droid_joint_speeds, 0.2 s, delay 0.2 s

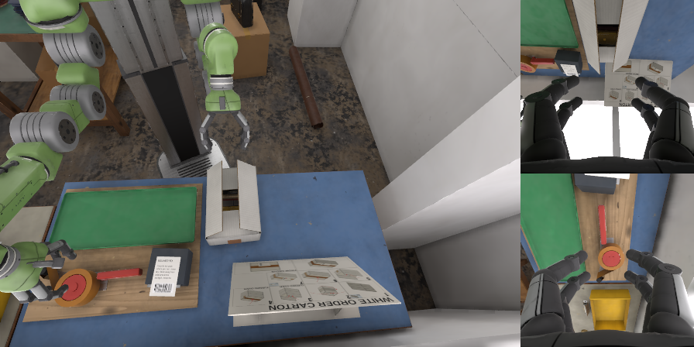R joints 21 63 37 13 63 -151 64, 644 -417 1069, 0 0 -100, 92 -38 0, 55, tips 18 -36 147, 18 35 147, -18 35 146, -18 -35 147. L joints -12 -13 92 75 75 -157 -27, 520 78 1140, 57 -23 -79, 38 93 0, 80, tips 19 48 147, 18 -48 147, -18 -48 147, -18 48 147. Torso joints 656. Base. Camera 909 -50 1713, -40 26 -88, 46 89 5

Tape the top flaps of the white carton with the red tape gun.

[0.00, 0.00, -0.02, 0.01, 0.00, 0.00, 0.00, 0.56, 0.000, 0.000, 0.000, 0.000, 0.000, 0.000, 0.000, 0.000, 0.000, 0.000, 0.000, 0.000, 0.00, 0.01, 0.00, -0.02, -0.02, 0.02, -0.02, 0.36, 0.000, 0.000, 0.000, 0.000, 0.000, 0.000, 0.000, 0.000, 0.000, 0.000, 0.000, 0.000, -0.080, 0.000, 0.000, 0.00]
